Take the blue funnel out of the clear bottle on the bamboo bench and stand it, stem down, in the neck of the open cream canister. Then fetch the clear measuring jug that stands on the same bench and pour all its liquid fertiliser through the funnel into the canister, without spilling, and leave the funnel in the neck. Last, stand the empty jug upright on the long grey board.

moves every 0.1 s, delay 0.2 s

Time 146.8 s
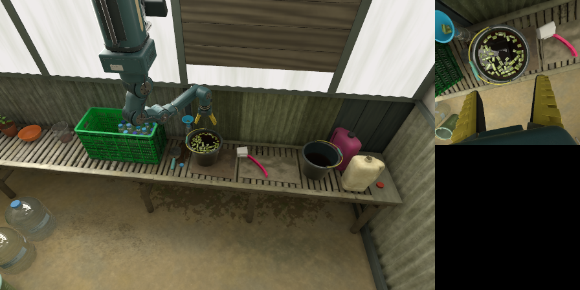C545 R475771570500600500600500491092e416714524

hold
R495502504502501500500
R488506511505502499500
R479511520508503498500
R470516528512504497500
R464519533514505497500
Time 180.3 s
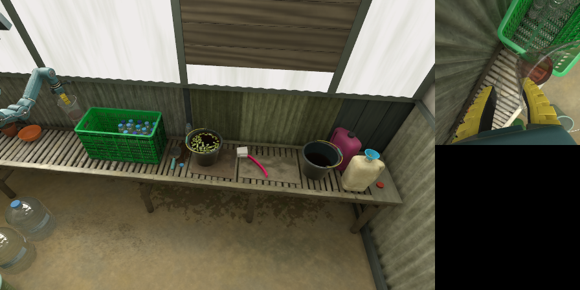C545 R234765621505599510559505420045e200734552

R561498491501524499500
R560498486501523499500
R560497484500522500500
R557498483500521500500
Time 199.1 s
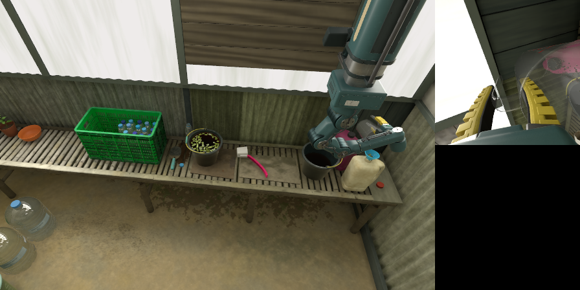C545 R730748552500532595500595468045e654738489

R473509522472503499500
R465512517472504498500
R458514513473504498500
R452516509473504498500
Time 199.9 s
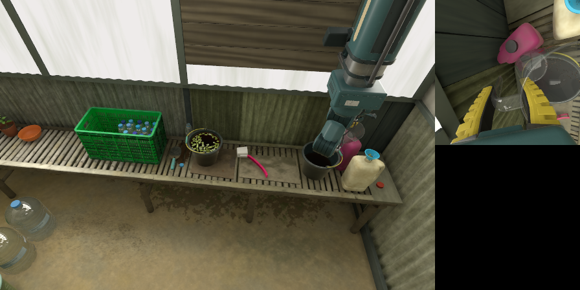C545 R696759565512592538495539408045e642734492

R445519505487503502500
R444521504492503505500
R443522505495503506500
R443522504496503506500
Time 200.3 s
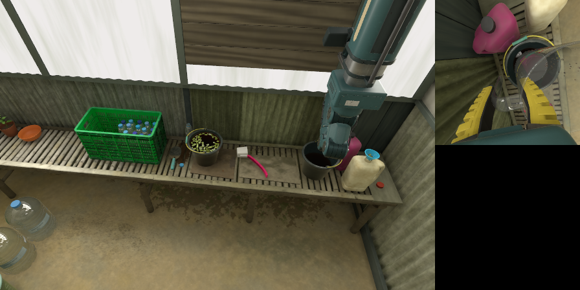C545 R672767567512598517490518402045e639735492

R442522504496503507500
R442522504497503507500
R443523504497503506500
R446527504496503507500
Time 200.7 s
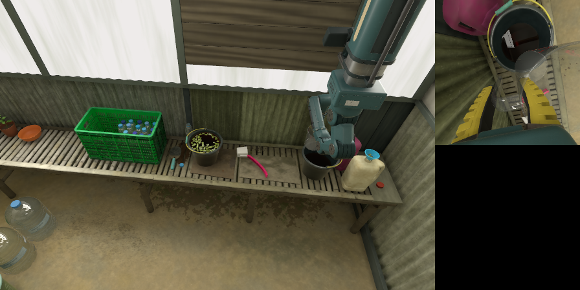C545 R647776569506599512483512402045e638737490

R450533504496503507500
R460543504496502505500
R470552504497502502500
R481557504497502501500
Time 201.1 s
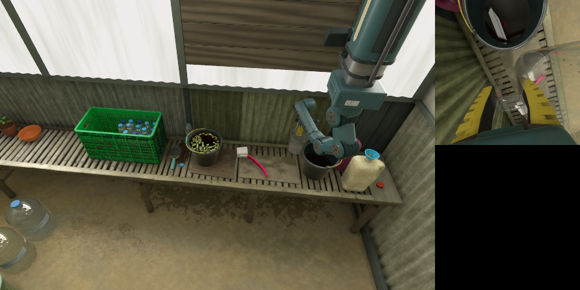C545 R625791570499600506478506403045e636740493

R488559502497502501500e494506514
R492560502497502501500e493505516
R493558502498502500500
R495547502498501500500
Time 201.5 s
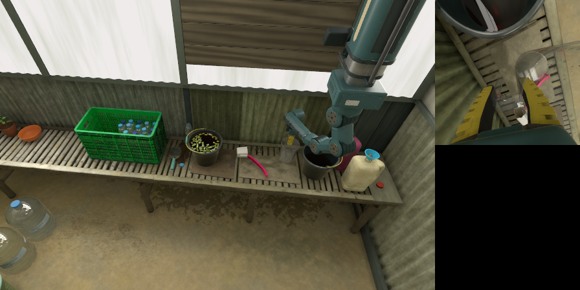C545 R619817572500600501475501403045e633743499

R496531502499501501500
R499516501
hold
hold
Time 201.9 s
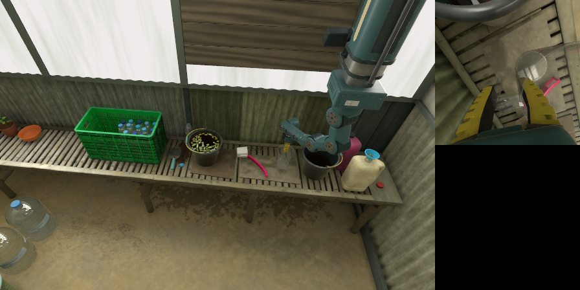C545 R617831572500600500474500404045e630746504

R500499500499500500500
R500500500
hold
hold
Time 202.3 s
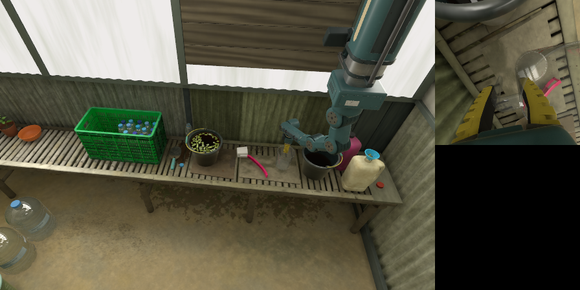C545 R617832572500600500474500404045e630746504

R500515500
R499530500
R500530500
R500522500
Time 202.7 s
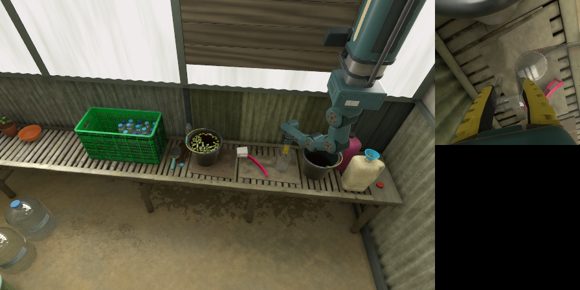C545 R617838572500600499474499404045e629747507

R500515500
R500510500
R500506500
R500504500500500500526
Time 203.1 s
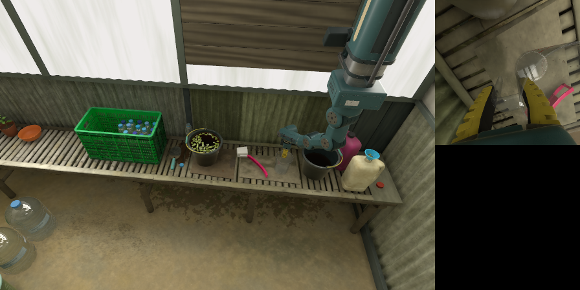C545 R617846573500600499474499404045e627748511

R500503499
hold
hold
hold
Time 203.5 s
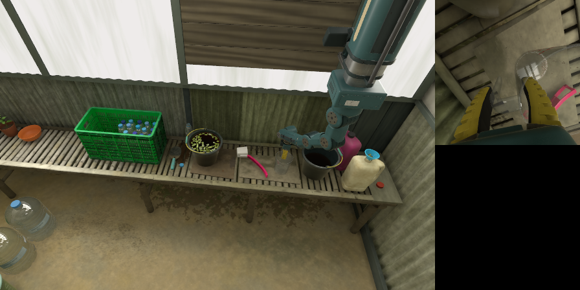C545 R617847572500600499474499404069e627748511

hold
hold
hold
R500493500
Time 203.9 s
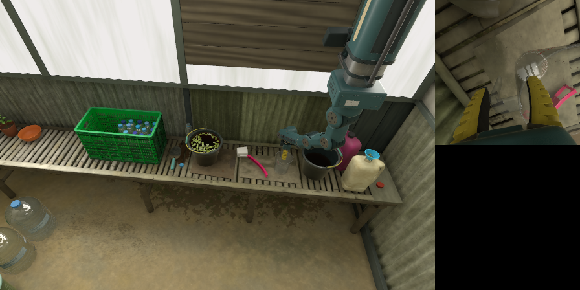C545 R617847572500600499474499404069e627748511

R500485500500500500503
R500476500
R500468500500500500504
R500464499
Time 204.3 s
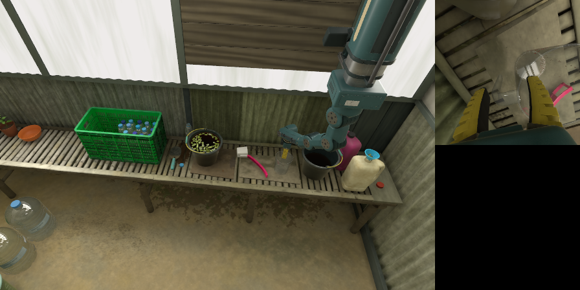C545 R617841572500600500474500404073e629747508

R501463496500500500511
R502461491
R504460486499500500508
R503467487
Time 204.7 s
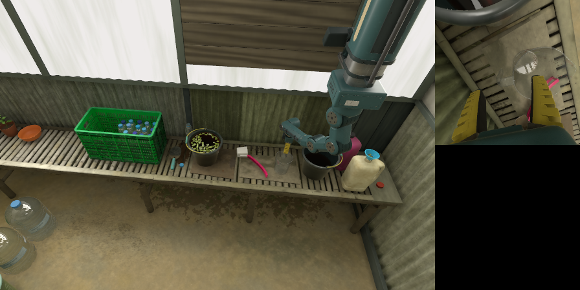C545 R617824571500600501474501404087e632745500

R502478491
R501489496
hold
R500500500
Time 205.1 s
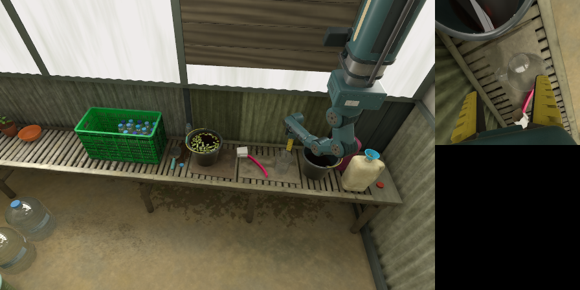C545 R618813567500600500474500404092e634743494

hold
hold
hold
hold
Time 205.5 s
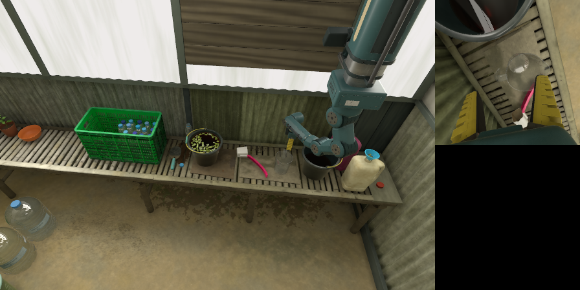C545 R618813567500600500474500404092e634743495

hold
hold
hold
hold
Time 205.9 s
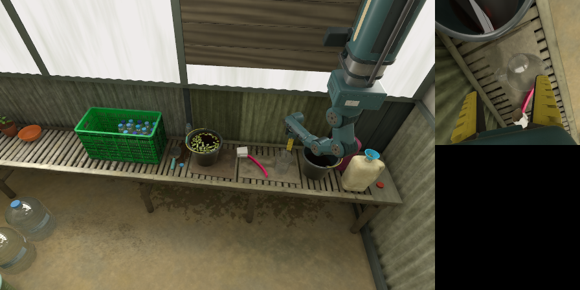C545 R618814567500600500474500404092e634743495

hold
hold
hold
hold
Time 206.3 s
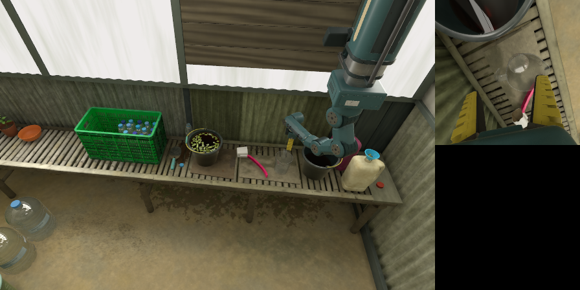C545 R618814567500600500474500404092e634743495

hold
hold
hold
hold
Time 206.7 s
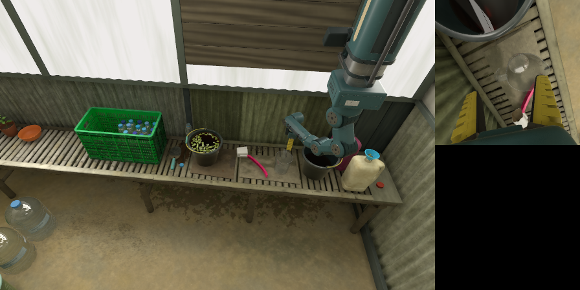C545 R618814567500600500474500404092e634743495

done
